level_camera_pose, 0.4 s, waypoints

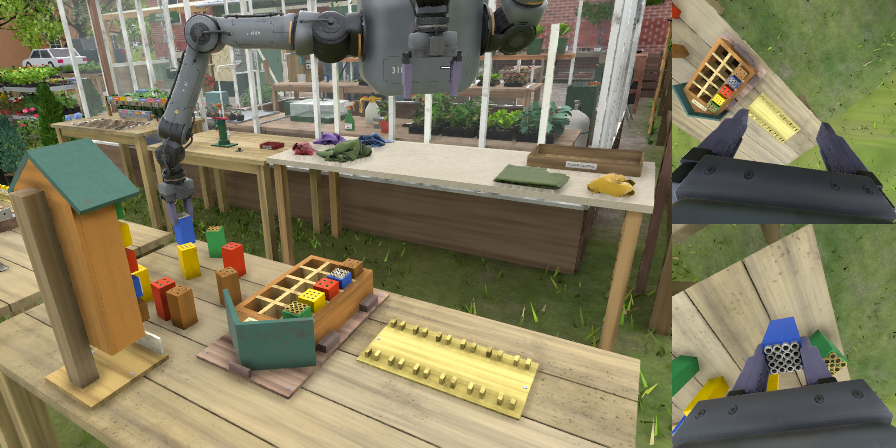R -513 521 1374, -1 100 0, 70 0 71, 43. L 206 130 1077, 0 100 0, 100 0 5, 94. Base. Camera 657, -2 38 93, 100 5 0
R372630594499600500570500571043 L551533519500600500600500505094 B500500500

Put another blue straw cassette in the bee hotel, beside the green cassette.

R381615580500600500570500571033 L551532519
